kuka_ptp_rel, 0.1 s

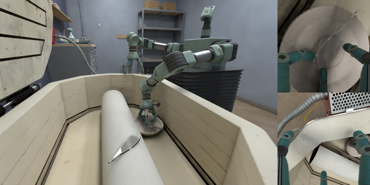R joints 100 33 -91 94 -119 115 114, 519 -159 375, 0 0 -100, 0 100 0, 142, tips 0 -82 147, 71 41 147, -71 41 147. L joints 85 12 -126 86 -127 87 121, 493 149 91, 5 37 -93, 40 84 36, 62, tips 0 58 147, 25 -15 134, -25 -15 135. Torso joints 28. Camera 751 852 555, -25 -91 -33, -96 26 1

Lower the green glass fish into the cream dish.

L: PTP_REL {A1 0.72, A2 0.25, A3 0.12, A4 0.98, A5 0.14, A6 0.45, A7 0.13}
